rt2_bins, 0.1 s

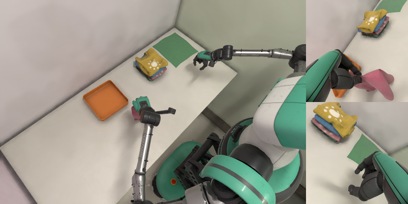R 469 -353 129, 0 0 -100, 100 0 0, 17, tips 15 24 124, 15 70 126, 6 43 74, -10 40 66, -21 39 60. L 475 121 172, 8 -5 -100, -86 50 -10, 0, tips 12 -42 125, 17 -55 126, 6 -45 63, -10 -43 56, -22 -42 51. Base. Camera 231 420 992, 26 -39 -88, -71 -69 10

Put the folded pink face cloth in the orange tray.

0 128 128 128 128 128 128 209 128 128 128 128 128 128 128 128 128 128 128 128 128 128 128 130 133 128 128 127 138 255 128 128 128 128 128 128 128 128 128 128 128 128 128 128 128 128 128 128
